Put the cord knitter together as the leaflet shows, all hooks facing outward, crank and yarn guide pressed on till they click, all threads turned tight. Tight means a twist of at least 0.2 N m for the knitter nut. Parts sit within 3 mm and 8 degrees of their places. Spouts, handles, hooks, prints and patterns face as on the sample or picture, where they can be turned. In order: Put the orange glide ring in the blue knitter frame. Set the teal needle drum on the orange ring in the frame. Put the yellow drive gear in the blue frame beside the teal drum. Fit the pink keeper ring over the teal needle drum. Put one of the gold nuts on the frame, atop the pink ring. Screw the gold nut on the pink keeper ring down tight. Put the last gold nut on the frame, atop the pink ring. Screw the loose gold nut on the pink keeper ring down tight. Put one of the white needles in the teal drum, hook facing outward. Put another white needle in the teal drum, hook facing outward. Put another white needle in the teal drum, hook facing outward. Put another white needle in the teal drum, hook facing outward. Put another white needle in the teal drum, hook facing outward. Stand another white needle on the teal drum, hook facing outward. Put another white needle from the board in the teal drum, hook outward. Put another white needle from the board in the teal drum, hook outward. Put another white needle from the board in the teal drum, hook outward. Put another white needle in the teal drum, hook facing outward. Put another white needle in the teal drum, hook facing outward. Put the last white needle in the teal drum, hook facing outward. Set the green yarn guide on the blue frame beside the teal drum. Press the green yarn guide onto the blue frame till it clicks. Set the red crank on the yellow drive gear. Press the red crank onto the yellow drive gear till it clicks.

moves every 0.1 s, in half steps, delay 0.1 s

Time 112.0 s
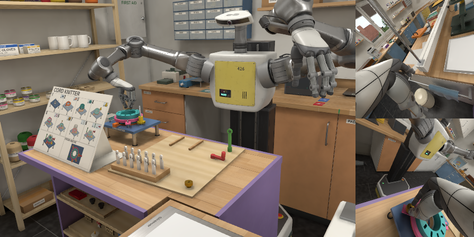C517 R435592623500600498600500505001t516538635i517563636m507547580r489544571e440525698 L581539442501600500485500599104t509510633i525388635m507387635r489387631e649525508

R504498501503382503500
R504496501503382503500
R501498501501382501500
R501498501501382501500e498482458
R501498501501380501500
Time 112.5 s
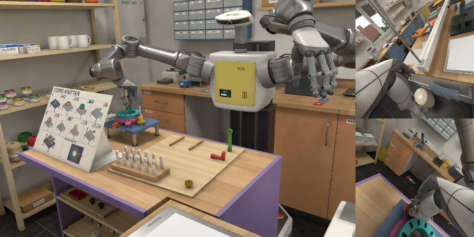C517 R435592623501600498541501591001t516538635i517563636m507547580r489544571e436523680 L582539442501600500485500599104t509510633i525388635m507387635r489387631e650525508

R501496501501382501500
R501498501501382501500
R500498503500382503500e513484531
R502498504500382503500
R503496503499382501500
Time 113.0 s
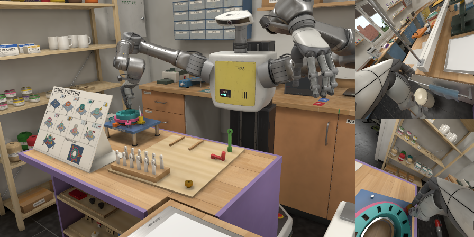C517 R435592623501600500437501577001t516538635i517563636m507547580r489544571e438518682 L582539442500600500485500599104t509510633i525388635m507387635r489387631e650525508

R501498501499382501500
R500498503499384501500
R502498504497390500500
R502500504497418500500
R501504501497450500500
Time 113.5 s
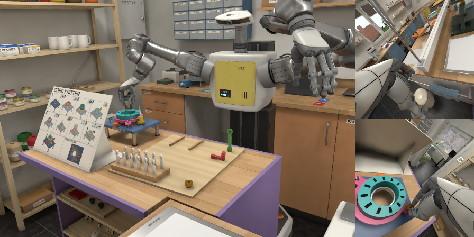C517 R435592623500600501401501484001t516538635i517563636m507547580r489544571e447521709 L582538442500600500485500599104t509510633i525388635m507387635r489387631e650525508

R501508499497484500500
R500508500497514500500
R501506501499556499500
R501506501500592500500t500501499e449474390
R501508499500610500500
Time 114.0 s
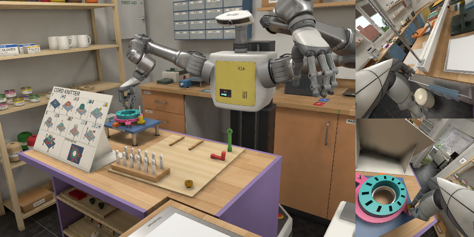C517 R435593623501600500400501498001t516538635i517562636m507547580r489544571e447522710 L582538442500600500485500599104t509510633i525388635m507387635r489387631e649525508

R501506499503616500500
R503506503501620499500i500501500
R503506503500620500500e475502409
R503506503501620499500
R501506501501620499500
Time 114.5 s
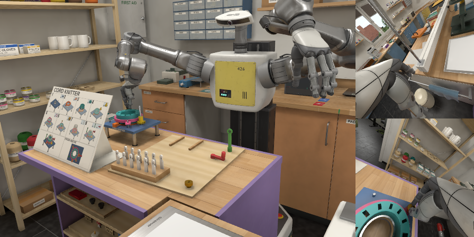C517 R435593623500600499450501587000t517539634i517563636m507547581r489543571e438518683 L582539442500600500485500599104t509510633i525388635m507387635r489387631e649525508

R501506501501620499500
R501506501500620500500e494516489
R501506501500618500500
R501506499500620500500
R500506500500620500500
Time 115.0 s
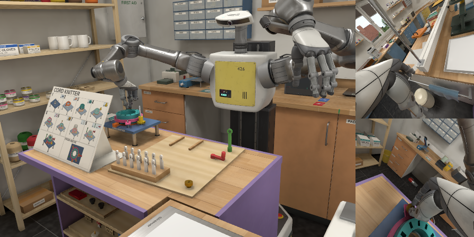C517 R435593623500600500554500584000t517539634i517563635m507547580r489543571e436522678 L582539442500600500485500599104t509510633i525388635m506387635r489387631e650525508

R500506500499620499500t500499501
R500506503497620500500e517506570
R500506503499620501500
R500506503500620500500i499500500
R499506501499618499500i499501501
